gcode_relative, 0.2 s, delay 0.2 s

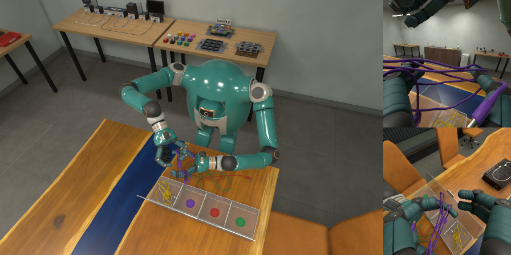R 609 22 1212, 50 61 -61, 77 -63 0, 36, tips 0 -27 129, 12 26 130, -12 26 131. L 558 -17 1130, 37 -92 7, -93 -38 -1, 89, tips 0 53 146, 12 -52 147, -12 -53 147. Base. Camera 1057 302 2017, -60 -28 -75, -37 93 -4

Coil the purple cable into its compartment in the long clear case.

T1 G91 G1 X-8.6 Y-11.0 Z12.6 A0.0 B0.0 C0.0 S25.4
T1 M100 (thumb) 0.0 3.0 0.0
T1 M100 (index) 0.0 -2.5 0.0
T1 M100 (middle) 0.0 -2.5 0.1
T2 G91 G1 X0.0 Y0.0 Z-1.1 A0.0 B0.0 C0.2 S88.4
T2 M100 (index) 0.0 1.2 0.5
T2 M100 (middle) 0.0 1.1 -0.6
